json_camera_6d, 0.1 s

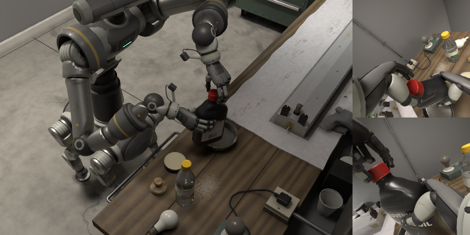R 116 -4 1264, 86 -5 50, 41 66 -63, 51, tips 7 6 104, 17 69 105, 3 70 105, -10 71 102, -23 72 92. L 127 -75 1194, -1 67 74, -56 -62 55, 49, tips 12 -8 105, 20 -70 105, 5 -70 105, -8 -34 56, -18 -33 50. Camera 1106, 1 -68 -73
{"right": {"position": [0.116, -0.004, 1.264], "rotation": [0.298, -0.749, -0.592, 0.409, 0.660, -0.630], "gripper": 0.051, "thumb": [0.007, 0.006, 0.104], "index": [0.017, 0.069, 0.105], "middle": [0.003, 0.070, 0.105], "ring": [-0.010, 0.071, 0.102], "little": [-0.023, 0.072, 0.092]}, "left": {"position": [0.127, -0.075, 1.194], "rotation": [-0.831, 0.407, -0.380, -0.557, -0.622, 0.551], "gripper": 0.049, "thumb": [0.012, -0.008, 0.105], "index": [0.020, -0.070, 0.105], "middle": [0.005, -0.070, 0.105], "ring": [-0.008, -0.034, 0.056], "little": [-0.018, -0.033, 0.050]}}

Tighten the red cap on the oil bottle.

{"right": {"position": [0.115, -0.004, 1.262], "rotation": [0.298, -0.749, -0.592, 0.408, 0.660, -0.630], "gripper": 0.037, "thumb": [0.014, 0.045, 0.095], "index": [0.017, 0.049, 0.102], "middle": [0.004, 0.058, 0.103], "ring": [-0.011, 0.065, 0.101], "little": [-0.022, 0.070, 0.092]}, "left": {"position": [0.127, -0.075, 1.192], "rotation": [-0.487, 0.641, -0.593, -0.873, -0.372, 0.315], "gripper": 0.049, "thumb": [0.012, -0.008, 0.105], "index": [0.020, -0.071, 0.105], "middle": [0.005, -0.071, 0.105], "ring": [-0.008, -0.034, 0.056], "little": [-0.018, -0.032, 0.051]}}
